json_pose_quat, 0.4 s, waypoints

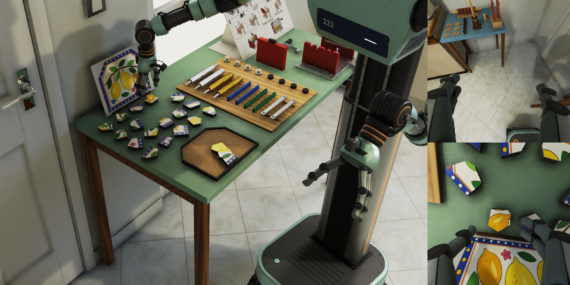R 312 -691 56, 0 0 -100, 93 37 0, 77, tips 0 -48 145, 12 46 146, -12 46 147. L 470 248 299, 71 1 -70, -6 -100 -8, 126, tips 0 75 145, 12 -74 147, -12 -74 147. Base. Camera 1242 687 1130, -53 -57 -63, -75 67 2
{"right": {"position": [0.312, -0.691, 0.056], "rotation": [0.001, -0.563, -0.826, -0.002], "gripper": 0.077, "thumb": [0.000, -0.048, 0.145], "index": [0.012, 0.046, 0.146], "middle": [-0.012, 0.046, 0.147]}, "left": {"position": [0.470, 0.248, 0.299], "rotation": [0.023, -0.921, 0.044, -0.386], "gripper": 0.126, "thumb": [0.000, 0.075, 0.145], "index": [0.012, -0.074, 0.147], "middle": [-0.012, -0.074, 0.147]}, "base": [0.000, 0.000, 0.000]}

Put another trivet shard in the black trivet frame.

{"right": {"position": [0.313, -0.691, 0.043], "gripper": 0.066, "thumb": [0.000, -0.042, 0.145], "index": [0.012, 0.041, 0.146], "middle": [-0.012, 0.041, 0.147]}, "left": {"rotation": [0.022, -0.921, 0.044, -0.386]}}
